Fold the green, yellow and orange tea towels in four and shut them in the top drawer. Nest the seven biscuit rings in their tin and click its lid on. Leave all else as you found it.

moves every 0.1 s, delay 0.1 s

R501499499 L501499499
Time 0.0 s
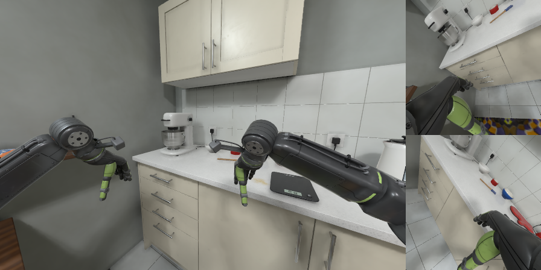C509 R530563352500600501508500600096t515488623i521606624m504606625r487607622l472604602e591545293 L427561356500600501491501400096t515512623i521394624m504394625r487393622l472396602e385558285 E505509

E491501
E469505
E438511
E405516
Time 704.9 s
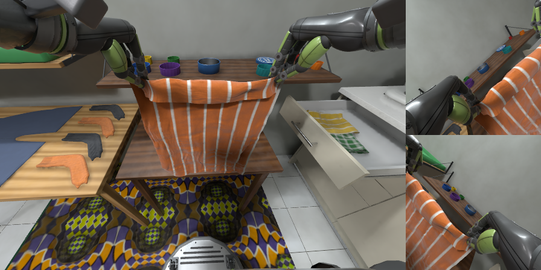C545 R540529324483591539464458583000t516540625i523552626m504552626r487547622l472549609e624530265 L467529322510591540478542412000t516468624i521455624m508453625r487453622l472451609e383514262 E498545

hold
R499499500 L499499500
L499500500
hold
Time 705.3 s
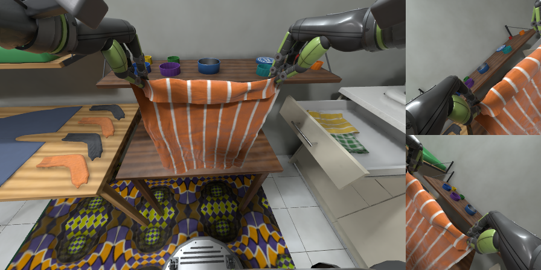C545 R540529324484591538464458583000t516540625i523552626m504552626r487547622l472549609e624529265 L467529323510591540478542412000t516468624i521455624m508453625r487453622l472451609e383514262 E498545

L499499499
hold
hold
hold
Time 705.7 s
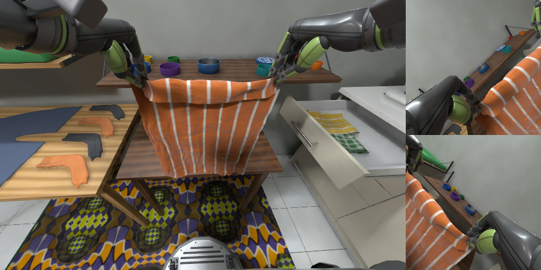C545 R540529325484591538464458584000t516540625i523552626m504552626r487547622l472549609e623529265 L467530323510591540478542412000t516468624i521455624m508453625r487453622l472451609e383514262 E498545

hold
hold
hold
hold
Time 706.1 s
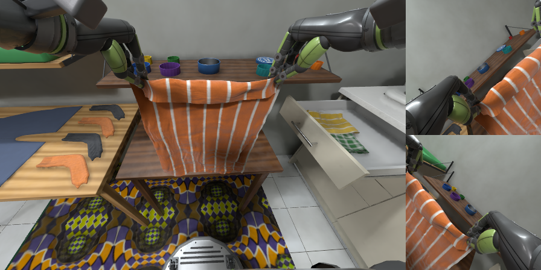C545 R540529325484591538464458584000t516540625i523552626m504552626r487547622l472549609e623529265 L467530323510591540478542412000t516468624i521455624m508453625r487453622l472451609e383514262 E498545

hold
hold
hold
hold
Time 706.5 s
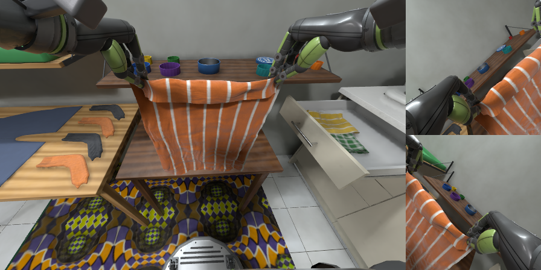C545 R540529325484591538464458584000t516540625i523552626m504552626r487547622l472549609e623529265 L467530323510591540478542412000t516468624i521455624m508453625r487453622l472451609e383514262 E498545

hold
hold
hold
hold
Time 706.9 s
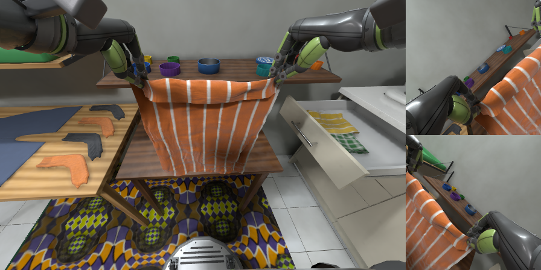C545 R540529325484591538464458584000t516540625i523552626m504552626r487547622l472549609e624529265 L467530323510591540478542412000t516468624i521455624m508453625r487453622l472451609e383514262 E498545

hold
hold
hold
hold
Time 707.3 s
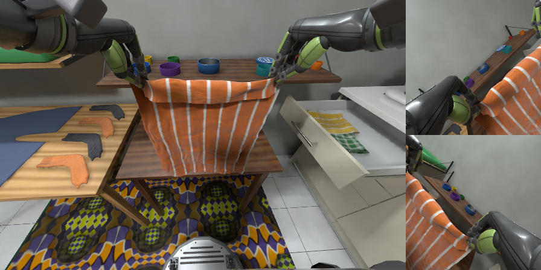C545 R540529325484591538464458584000t516540625i523552626m504552626r487547622l472549609e624529265 L467530323510591540478542412000t516468624i521455624m508453625r487453622l472451609e383514262 E498545

hold
hold
hold
hold
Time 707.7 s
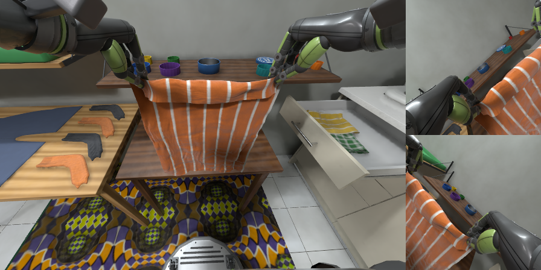C545 R540529325484591538464458584000t516540625i523552626m504552626r487547622l472549609e624529265 L467530323510591540478542412000t516468624i521455624m508453625r487453622l472451609e383514262 E498545

hold
hold
hold
B492499500
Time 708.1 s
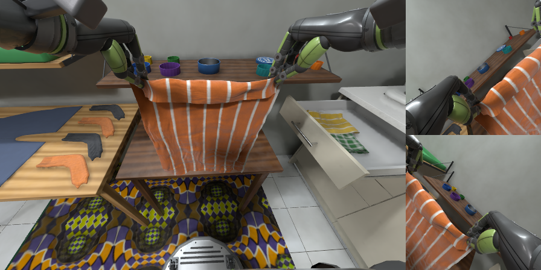C545 R540529325484591538464458584000t516540625i523552626m504552626r487547622l472549609e623529265 L467530323510591540478542412000t516468624i521455624m508453625r487453622l472451609e383514262 E498545

B477496500
B463493500
B457492500
B460493500
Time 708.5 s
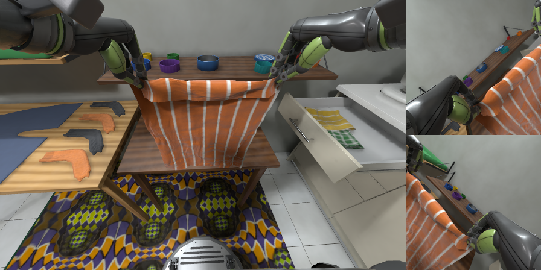C545 R540529323484591538464459584000t516540625i523552626m504552626r487547622l472549609e624529265 L467530321510591540478541412000t516468624i521455624m508453625r487453622l472451609e383514262 E498545

R500500501 B472495499
hold
hold
hold
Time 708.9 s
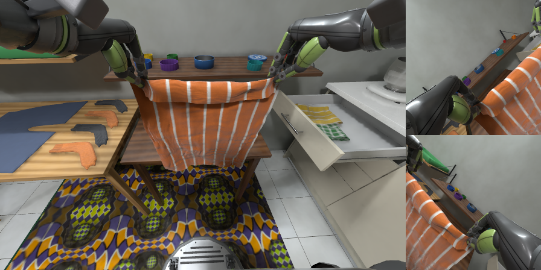C544 R540529325483590540464457583000t516540625i523552626m504552626r487547622l472549609e623530269 L467529323510590541478543412000t516468624i521455624m508453625r487453622l472451609e383515266 E498545

hold
hold
L501496492
hold
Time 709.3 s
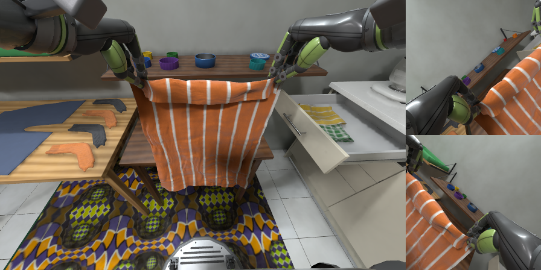C545 R540530324484591538464459584000t516540625i523552626m504552626r487547622l472549609e624529264 L467530322510591540478541412000t516468624i521455624m508453625r487453622l472451609e383514261 E498545

hold
hold
hold
hold
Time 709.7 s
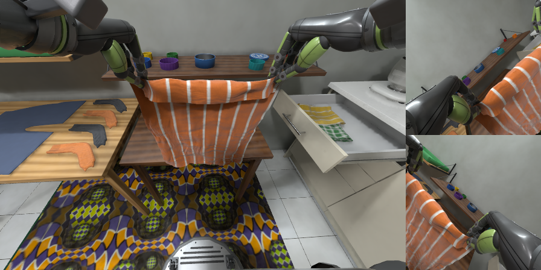C545 R540529324484591538464458584000t516540625i523552626m504552626r487547622l472549609e623529265 L467530323510591540478542412000t516468624i521455624m508453625r487453622l472451609e383514262 E498545

hold
hold
hold
hold
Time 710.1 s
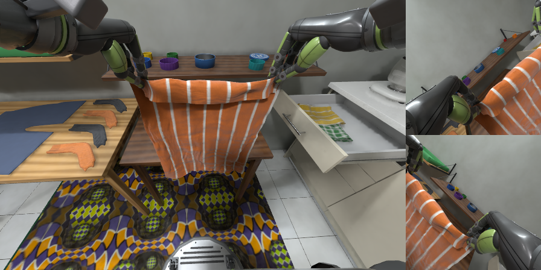C545 R540529324484591538464458583000t516540625i523552626m504552626r487547622l472549609e623529266 L467530323510591540478542412000t516468624i521455624m508453625r487453622l472451609e383514262 E498545

hold
hold
hold
hold
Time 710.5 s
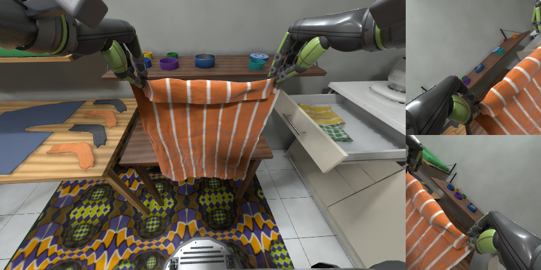C545 R540529324484591538464458584000t516540625i523552626m504552626r487547622l472549609e623529266 L467530323510591540478542412000t516468624i521455624m508453625r487453622l472451609e383514262 E498545

hold
hold
hold
hold
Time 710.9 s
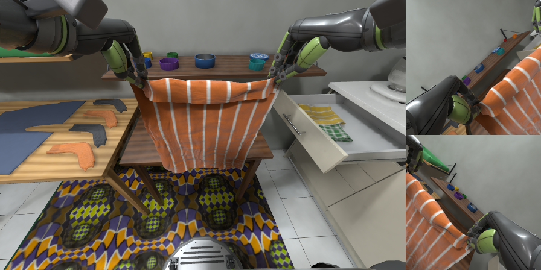C545 R540529324484591538464458583000t516540625i523552626m504552626r487547622l472549609e623529266 L467530323510591540478542412000t516468624i521455624m508453625r487453622l472451609e383514262 E498545

hold
hold
hold
hold
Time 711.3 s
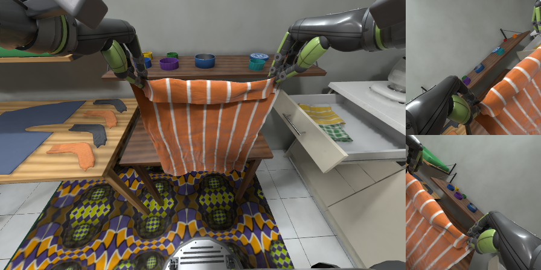C545 R540529324484591538464458583000t516540625i523552626m504552626r487547622l472549609e623529266 L467530323510591540478542412000t516468624i521455624m508453625r487453622l472451609e383514262 E498545

hold
hold
hold
hold
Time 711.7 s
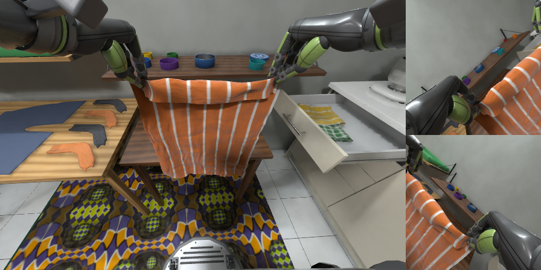C545 R540529324484591538464458584000t516540625i523552626m504552626r487547622l472549609e623529266 L467530323510591540478542412000t516468624i521455624m508453625r487453622l472451609e383514262 E498545

hold
hold
hold
hold
